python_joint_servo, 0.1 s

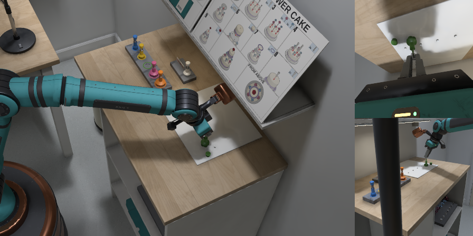R joints 26 15 86 12 55 -28, 834 -332 83, 44 -2 -90, 4 100 0, 10. Camera 226 -1099 1415, 33 52 -79, 87 -48 4
arm.servo_j([0.452, 0.268, 1.500, 0.216, 0.959, -0.495])
arm.gripper.move(0.010)

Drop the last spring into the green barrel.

arm.servo_j([0.451, 0.270, 1.511, 0.218, 0.946, -0.498])
arm.gripper.move(0.000)
